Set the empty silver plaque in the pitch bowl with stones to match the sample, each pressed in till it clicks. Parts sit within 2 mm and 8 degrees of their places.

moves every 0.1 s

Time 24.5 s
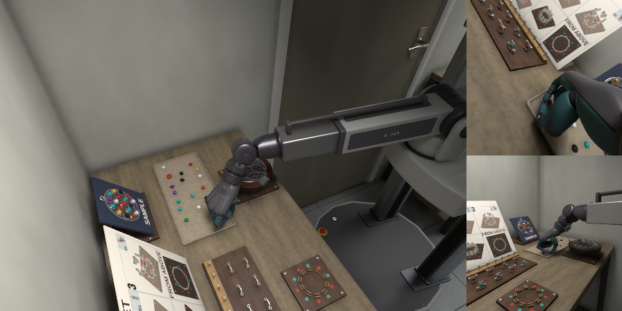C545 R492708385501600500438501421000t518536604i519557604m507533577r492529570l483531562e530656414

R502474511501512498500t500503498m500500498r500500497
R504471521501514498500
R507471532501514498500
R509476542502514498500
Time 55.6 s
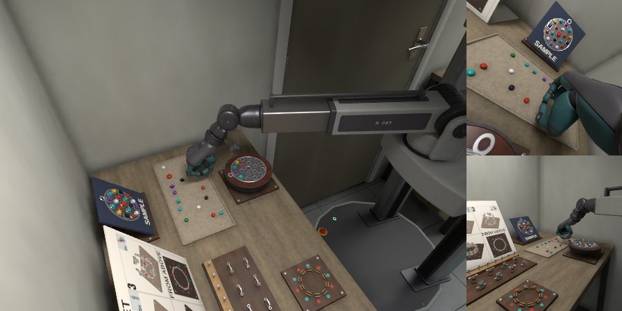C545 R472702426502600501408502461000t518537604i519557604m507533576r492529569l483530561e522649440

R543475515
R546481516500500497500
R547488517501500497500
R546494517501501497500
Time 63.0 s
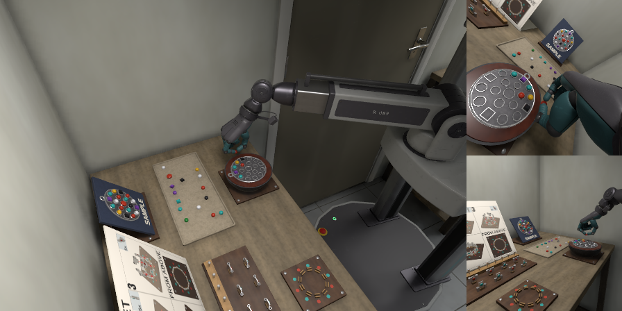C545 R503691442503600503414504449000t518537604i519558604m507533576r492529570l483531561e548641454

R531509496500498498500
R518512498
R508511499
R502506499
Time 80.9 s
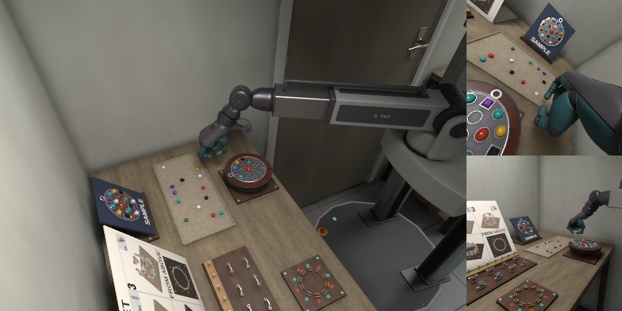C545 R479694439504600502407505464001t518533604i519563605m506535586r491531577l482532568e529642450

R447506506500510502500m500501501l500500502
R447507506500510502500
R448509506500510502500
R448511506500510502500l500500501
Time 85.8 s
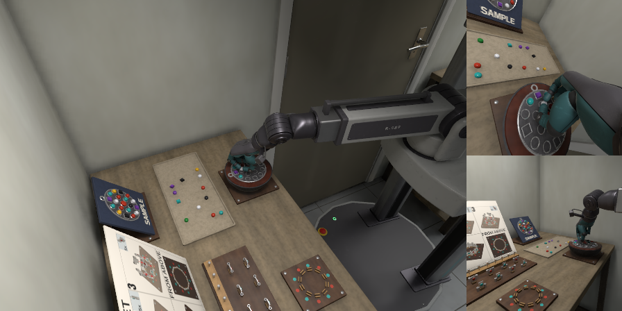C545 R506696426505600498412505548000t518537604i519558604m507533576r492529568l483531561e554644421

R499504500
R499506500
R499508500
R499510500
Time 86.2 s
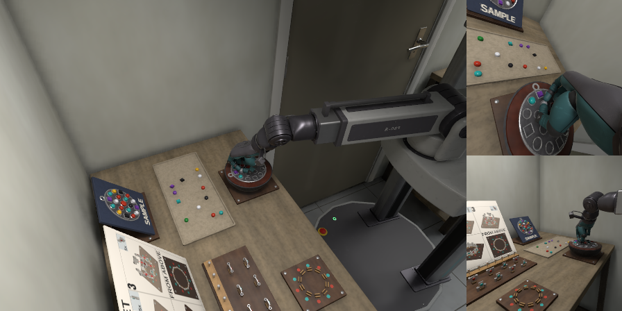C545 R506698426505600498412505548000t517537604i519558603m507533576r492529568l483531561e554646421

R500513500
hold
R499510500
R499504500
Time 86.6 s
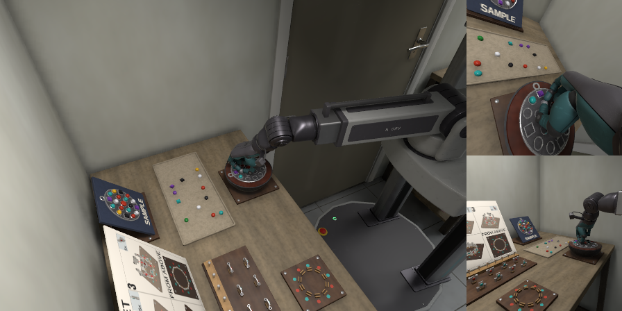C545 R506698426504600498412505548000t517537603i519558602m507533576r492529568l483531561e554646421

R499497500
R499496500
hold
hold
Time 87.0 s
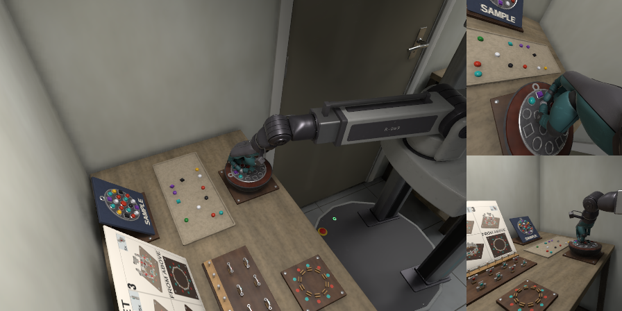C545 R506697426505600498412505548000t517537604i519558604m507533576r492529568l483531561e554645421

hold
Rt501502499i501497498
Rt500501499i500499499r500500499
R500496500t500499500i500501500r500500499
R498492500r499500500
R491491499t500496501i499504501m500501503r500500503l500500502
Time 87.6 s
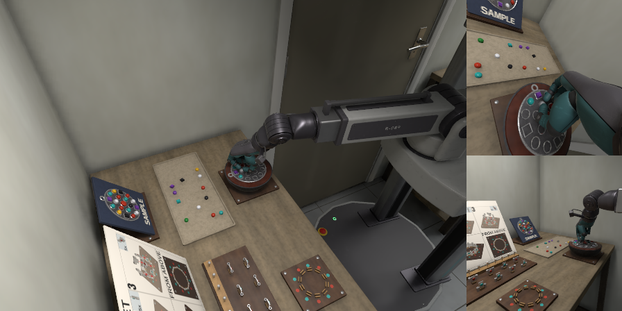C545 R506695426505600498412505548000t518536604i519558604m507533576r492529568l483531561e554644421

R482491497i499505501r499502505l500501506
R471494495500501500500t500498500m500501503r499502505
R462498494500502501500i500502500m500501503r499502504l500501506
R456505493501503502500m500501503r500501503
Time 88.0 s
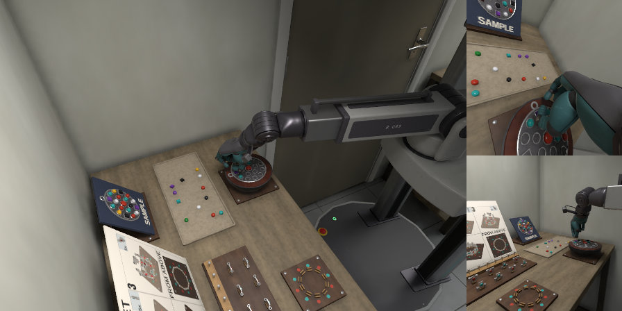C545 R495693424505600498413505549000t518533605i518563605m507534579r491531575l482531567e543642419

R455511492501503502500m500501503r500500502
R458518492501503502500m499501503r500500501l500501502
R465525494501503502500m499501503r500500501l500501502
R477528496501503502500m500501503
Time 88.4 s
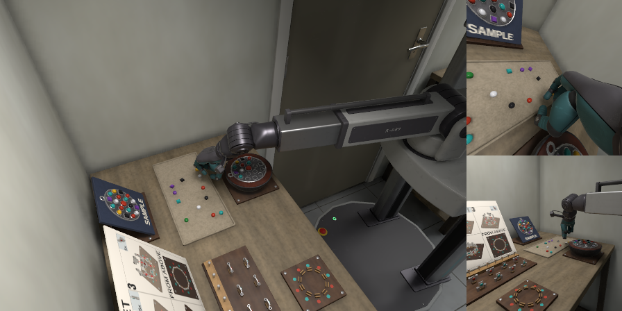C545 R479698421503600500415503552001t518533604i518563605m506535583r491532577l482532569e526648414

R487526498501502502500m500501503
R494520499500501502500m500501503
R498513500500501501500
R500506501
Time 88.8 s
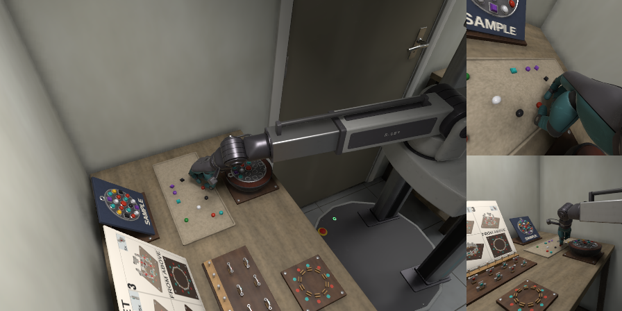C545 R474708420501600501416500555002t518533604i518563605m506536586r491532578l481532570e523656413

hold
R500501500
hold
R499501500t500502500i500498500
R498506499t500505500i501495499
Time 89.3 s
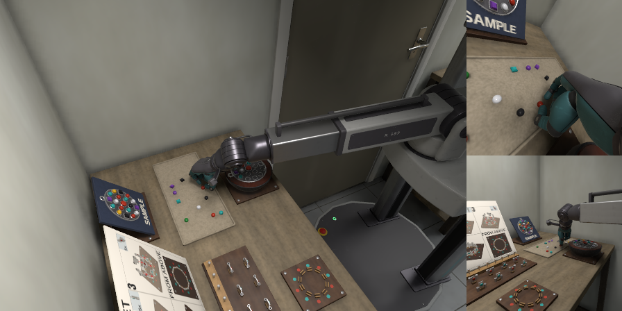C545 R474709420501600501417500555001t518534604i518563605m506536587r491532578l481532570e523657413

R498510498
R498508498i501495499
Ri500495499
Rt500499498i500498499m500500499r500499499l501500500
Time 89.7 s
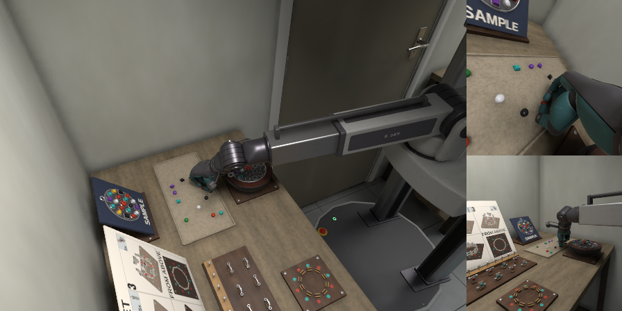C545 R473712419501600501417500555000t517537605i519558604m506536587r491532578l481532570e522659412

R500501500t500501498i500497498m500499496r500499496l501500497
Rt501501498m500498496l502499496
Rt501504498i501497498m500498496r500499496
Rm500498496r500499496l501499496
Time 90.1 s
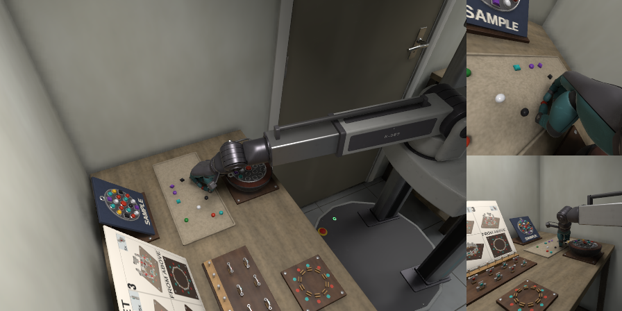C545 R473712419501600501417500555000t518536604i519558604m506535583r492531575l483531566e523659412

Rt500503499m500498496r500499496
Rm500499496r500499496l501500497
R499498500m500499497r500499496l501500498
R500494500
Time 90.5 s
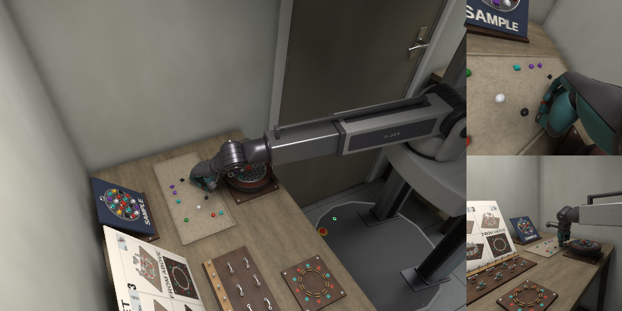C545 R473712419501600501417500555000t518536604i520558603m506533578r492529570l483531562e523659412

R501489501t500503498m500500497r500500497
R504481501
R510473501499500499500
R521468502
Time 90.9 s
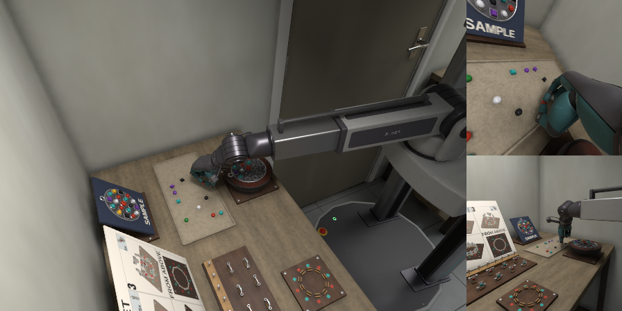C545 R476704419501600500417501555000t518537604i520558603m506533575r492529569l483531561e525652412

R531468503499500499500
R540473503499500498500
R546480504
R548489504
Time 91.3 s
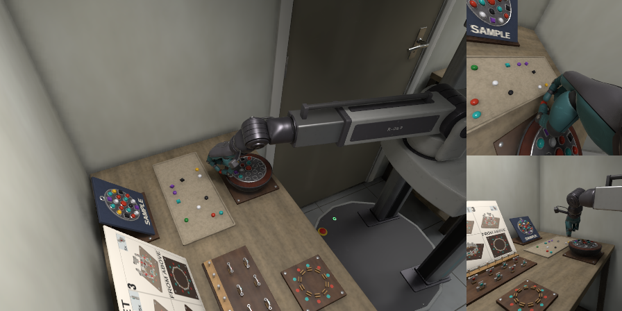C545 R489693421502600499417503555000t518537604i520558603m506533575r492529569l483531561e540642415

R547496504499500498500
R540505503
R530511503499500498500
R518513501
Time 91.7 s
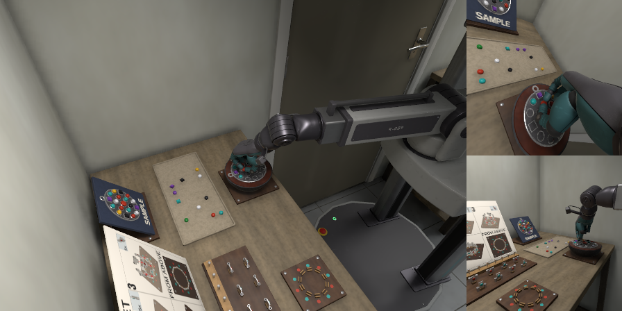C545 R509693422504600498417504555000t518537604i520558603m506533575r492529569l483531561e557642417

R507511501
R501506500
R500502500500500499500
R500501500
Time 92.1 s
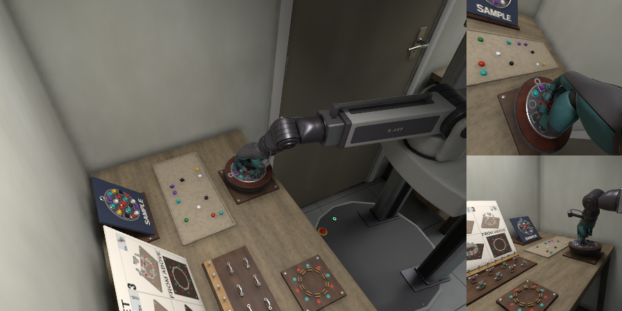C545 R511696423504600497417505555000t518537604i520558603m506533575r492529569l483531561e559644417

hold
hold
hold
R499502500
R499504501
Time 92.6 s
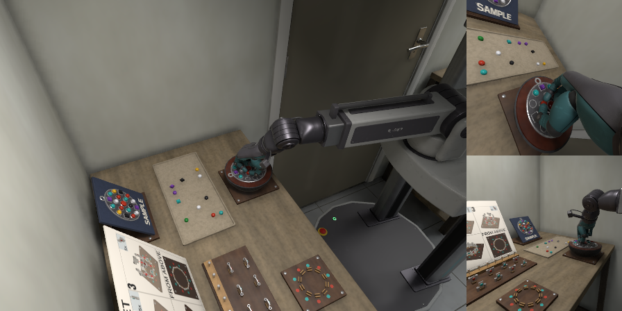C545 R511696423505600497417505555000t518537604i520558603m506533575r492529569l483531561e559644417

R499506501
R499507500t500503497i500497499
R499509500
R500512500
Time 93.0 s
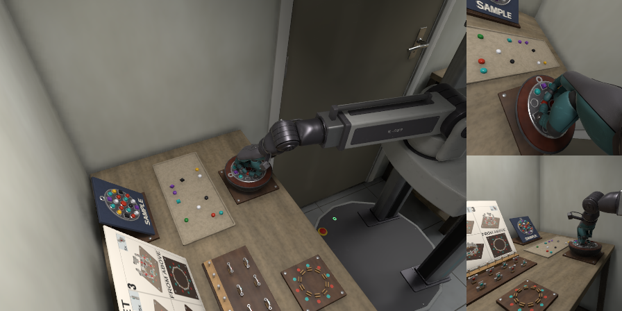C545 R512698423504600497417505555000t518537603i519558602m506533575r492529569l483531561e558646417

R499512500
R499510500
R499503500
R499497501
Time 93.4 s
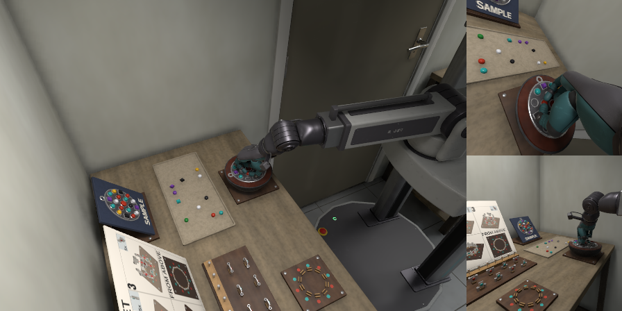C545 R511698423504600497417505555000t518537604i519558603m506533575r492529569l483531561e558646417

R499496501
hold
Rt500503498i501496498
R499498500
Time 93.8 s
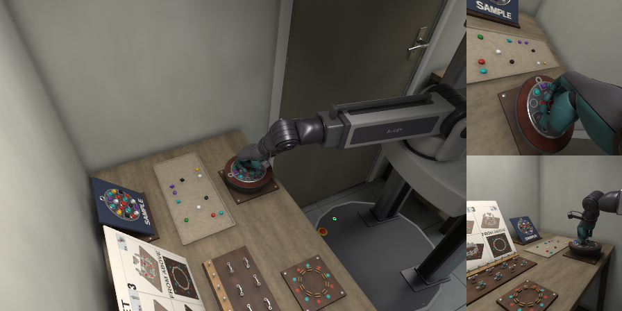C545 R511697423505600497417505555000t518537604i519558604m506533575r492529569l483531561e559645417

Rt500502498i500497498l501500500
R499500500t500501499i500499499r500500499l501500500
Rt500498501i499503501m500500501r500500501l500500501
R500497500t500495502i499506502m500501503r500501503l500500502
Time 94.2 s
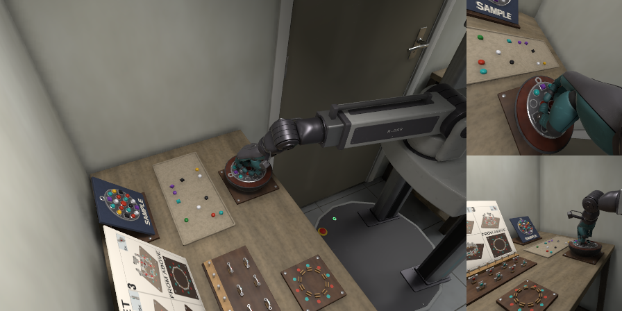C545 R511697423505600497417505555000t518537604i519557603m506533576r492529569l483530561e558645417

R498493500t500495502i499506502
R489491500t500496501i499505501m500500505r499501503l500500502
R478492500t500498499m500501506r499500505l500500502
R466494500i500501500l500501502
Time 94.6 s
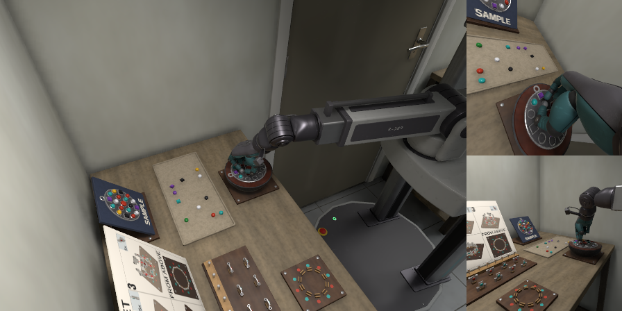C545 R505693422505600497417506555001t518532604i518563605m507534582r491530574l482530564e554642417

R456497500501500501500m500501503r500501504l500502507
R450501500m500501503
R448503500501499502500m500501503
R447505500
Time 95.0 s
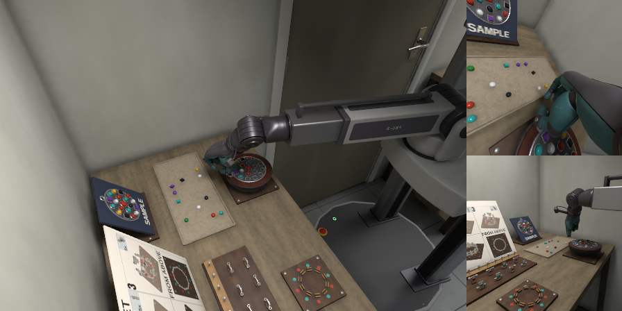C545 R484694422504600499416504554002t518532604i518563605m507535585r491531578l482532570e535642416

R447507501m500501502
R447509500500500502500
R448512500501500502500
R451515500
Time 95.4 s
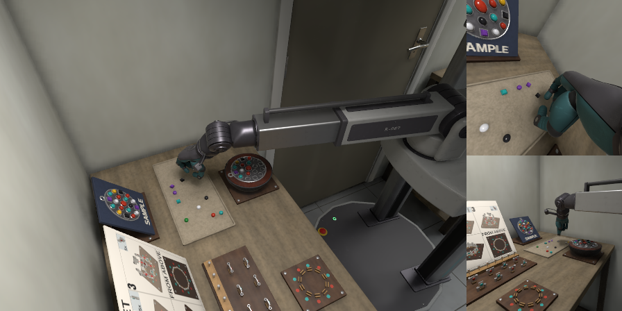C545 R462698422503600500416503554002t518532604i518563605m507536587r491532578l482532570e513646415

R455518500501500502500
R464521500
R474522501500499502500
R485518501
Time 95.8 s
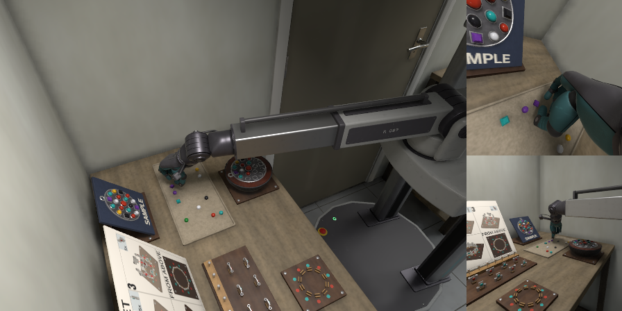C545 R449705421501600500416501554002t518532604i518563605m507536587r491532578l482532570e498653414

R494513500
R499508500
hold
hold
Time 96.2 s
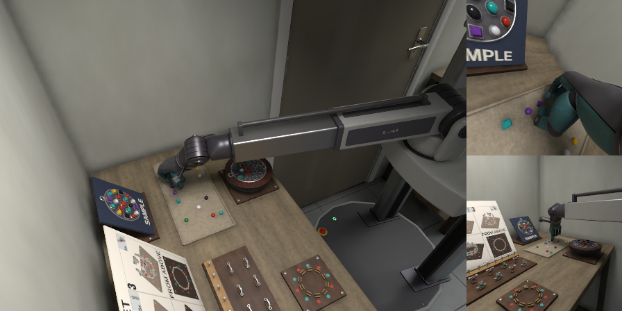C545 R447709421501600500415501553002t518532604i518563605m507536587r491532578l482532570e497657414

hold
R499505499t500503500i501496499
R498510498t500505500i501495499
R498508498
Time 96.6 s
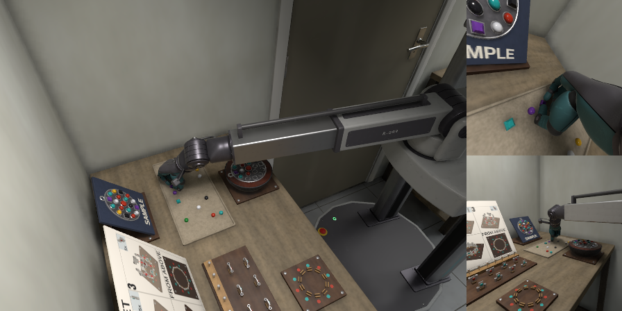C545 R447711421501600500415500553000t518535604i519560604m507536587r491532578l482532570e497659414

Ri500495499
Rt500502500i500495499
Rt500498499i500499499
Rt500501498i500498498m500499497r500499496l501500498
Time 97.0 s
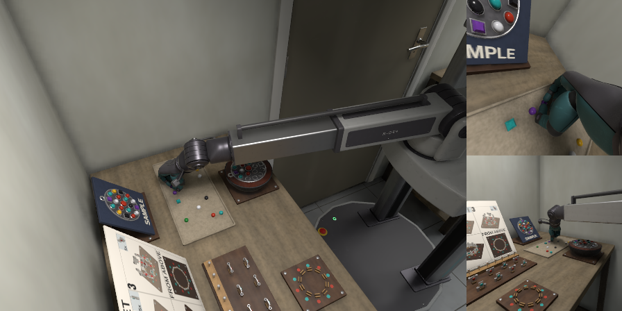C545 R447712421501600500416500553000t518535604i519557604m507536587r491532578l482532570e497659413

Rm500498496l501499496
Rt500504499i500497499m500498496r500499496
Rm500498496r500499496l501499496
Rm500498496r500499496l501500497
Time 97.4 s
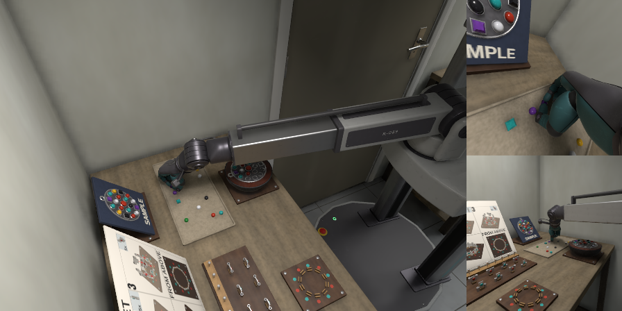C545 R447712421501600500416500553000t518537604i519557604m507534582r492530574l483531565e497659413

Rm500499496r500499496l501500497
R500500500i501497498r500499496l501500498
R500498500
R500494501m500500497r500500497
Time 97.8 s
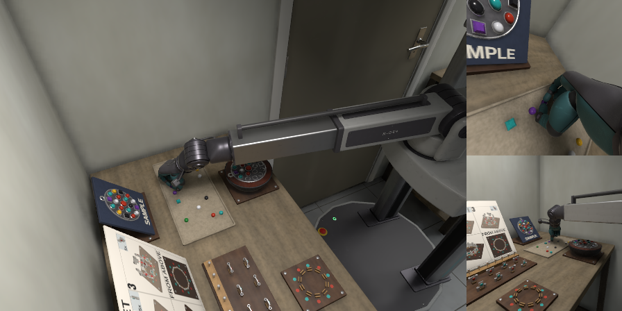C545 R447711421501600500416500553000t518537604i519557604m507533579r492529570l483531562e497659413

R503490501500501500500
R510484502500505500500
R518478503500508499500
R529476505499510499500
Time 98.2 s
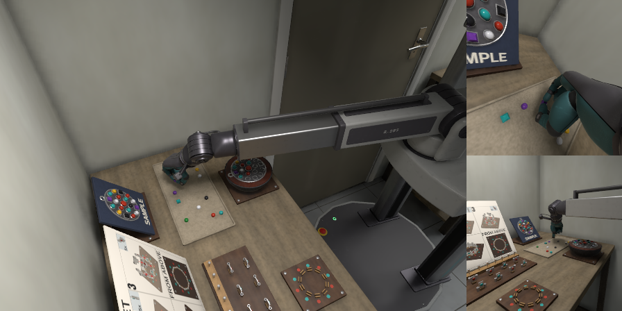C545 R453704422501600500420501560000t518537604i520557603m507533576r492529569l483531561e500653413

R539478506499511499500
R545480507499511499500
R548484508499510498500
R550486508499510498500
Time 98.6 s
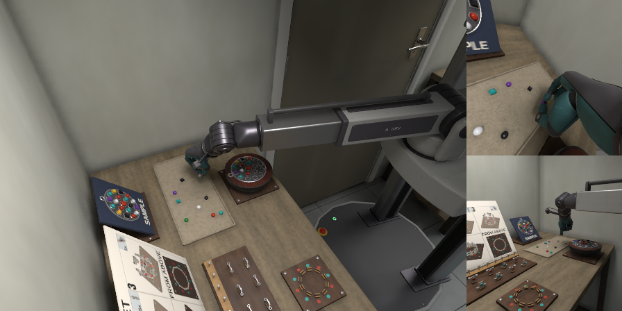C545 R472696425501600498431503572000t518537604i520557603m507533576r492529569l483531561e516645414

R551488508499511498500
R551491508499511498500
R551493508499510498500
R551495508499510498500
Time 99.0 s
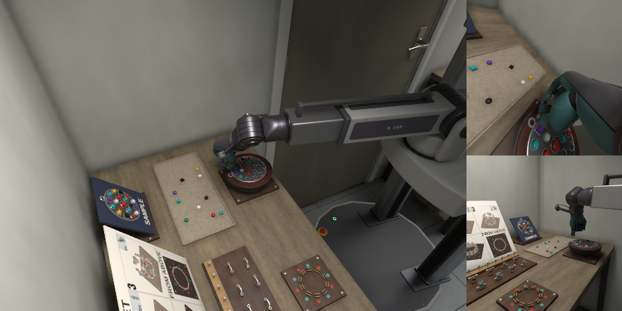C545 R494692429502600496443505582000t518537604i520557604m507533576r492529569l483531561e534641415

R551497508499511498500
R550500509500511498500
R547503508500511498500
R540506507499511498500
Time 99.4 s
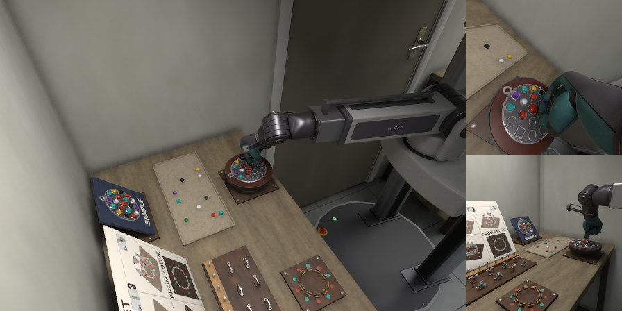C545 R513691432502600495455506589000t518537604i520557604m507533576r492529569l483531561e552640417

R531509505499510498500
R519511503499507498500
R509510501
R503506501t500503497i500498499m500500499r500500497
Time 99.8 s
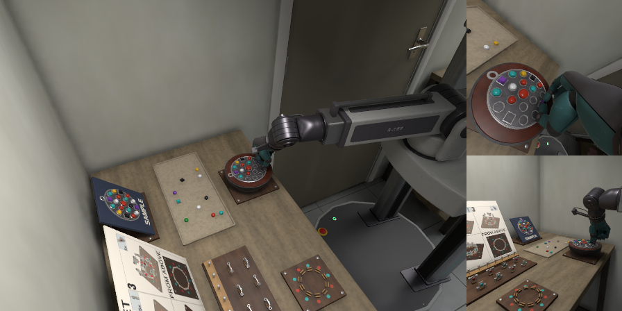C545 R523696433503600493464508593000t518537604i520557604m507533576r492529569l483531561e559643418

hold
hold
hold
R499500500
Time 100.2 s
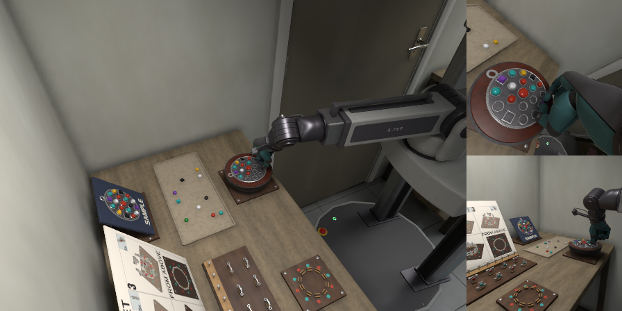C545 R523696434503600493464508593000t518537604i519558604m507533575r492529568l483531561e559644418

hold
R498500500
hold
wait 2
R500502500500501500500
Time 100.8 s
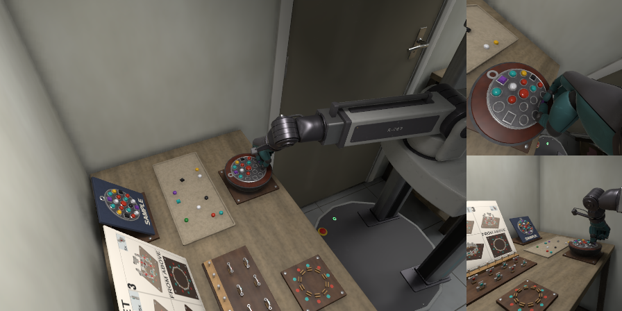C545 R522696434503600493464508593000t518537604i519558604m507533575r492529568l483531561e558644418

R500505500
R499507500
R499508500
R499509500
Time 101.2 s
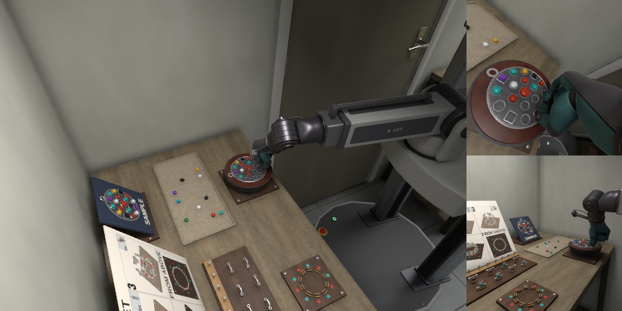C545 R523698433503600493465507593000t518537603i519558603m507533575r492529568l483531561e558645418

R499513500500500500500
R499513500t500501499i501496499
R499510500
R498503500
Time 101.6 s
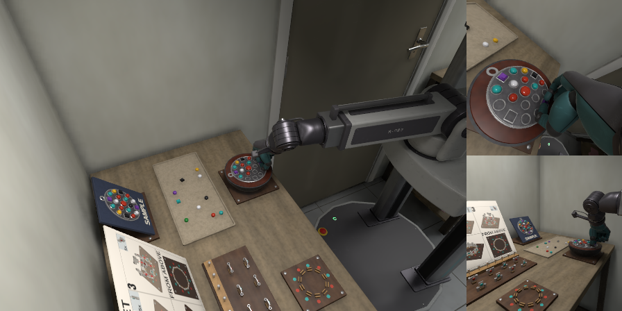C545 R523698433502600494465507593000t518537602i520558601m507533575r492529568l483531561e559646417

R498497500
R498496500
R499497500
hold
